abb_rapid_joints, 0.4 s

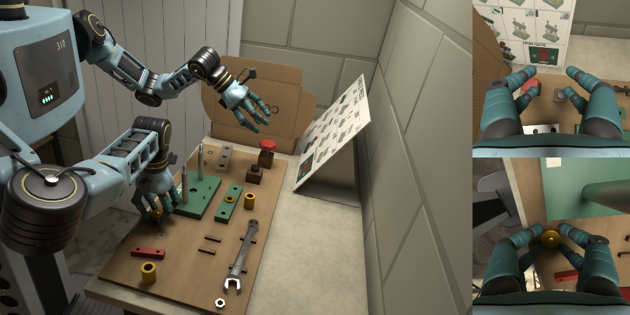R joints 70 32 -93 117 -112 85 -79, 351 -59 885, 0 0 -100, 97 -26 0, 23, tips 19 -19 131, 19 20 131, -19 20 131, -19 -20 131. L joints 29 32 -25 119 -159 82 -58, 581 192 1044, 76 -7 -64, -9 -100 0, 42, tips 19 29 131, 19 -29 131, -19 -29 131, -19 29 131. Torso joints 739. Base. Camera 563 -669 1443, -4 85 -52, 99 9 7
T_ROB_R: MoveAbsJ [70.0,32.4,-93.3,117.2,-111.7,85.5,-78.9], vmax, fine, tool0;
T_ROB_R: g_MoveTo 23.0;
T_ROB_R: Set_thumb [18.6,-19.5,131.0];
T_ROB_R: Set_index [18.6,19.7,131.2];
T_ROB_R: Set_middle [-18.6,19.7,131.2];
T_ROB_R: Set_ring [-18.6,-19.7,131.2];
T_ROB_L: MoveAbsJ [28.7,32.4,-25.2,118.8,-159.4,82.3,-58.3], vmax, fine, tool0;
T_ROB_L: g_MoveTo 42.1;
T_ROB_L: Set_thumb [18.6,29.1,131.2];
T_ROB_L: Set_index [18.6,-29.2,131.0];
T_ROB_L: Set_middle [-18.6,-29.2,131.0];
T_ROB_L: Set_ring [-18.6,28.7,131.0];
Set_torso [738.6];
Set_base [0.0,0.0,0.0];

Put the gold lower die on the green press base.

T_ROB_R: g_MoveTo 7.9;
T_ROB_R: Set_thumb [18.6,-11.5,131.0];
T_ROB_R: Set_index [18.6,11.7,131.2];
T_ROB_R: Set_middle [-18.6,11.7,131.2];
T_ROB_R: Set_ring [-18.6,-11.7,131.2];
T_ROB_L: g_MoveTo 42.3;
T_ROB_L: Set_thumb [18.6,28.7,131.3];
T_ROB_L: Set_index [18.6,-28.6,131.4];
T_ROB_L: Set_middle [-18.6,-28.6,131.4];
T_ROB_L: Set_ring [-18.6,29.6,131.4];
